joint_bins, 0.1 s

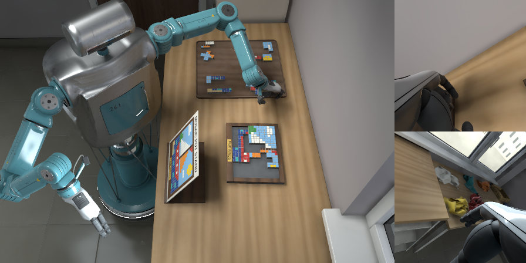R joints 48 56 -13 124 56 -102 36, 474 -329 230, 0 0 -100, 100 0 0, 96, tips 15 -12 123, 21 106 124, 4 106 125. L joints 83 85 -99 105 44 -74 107, 414 565 41, 0 0 -100, -31 -95 0, 32, tips 16 -14 109, 16 -79 109, 6 -43 74. Torso joints 288. Base. Camera 1015 -354 1299, -45 36 -82, 65 76 -2

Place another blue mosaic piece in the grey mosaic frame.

128 128 128 128 128 128 128 255 128 128 128 128 128 128 128 128 128 123 138 126 119 130 158 103 84 128 128 128 128 128 128 128 128 128 128 128 128 128
